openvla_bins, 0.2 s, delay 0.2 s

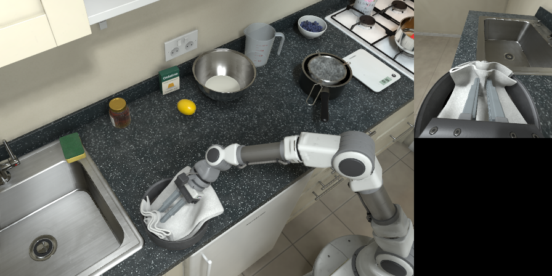R -129 223 1059, -67 70 24, -54 -69 48, 15. Camera 1059, 5 -60 -80

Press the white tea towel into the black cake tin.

127 131 131 128 128 128 26
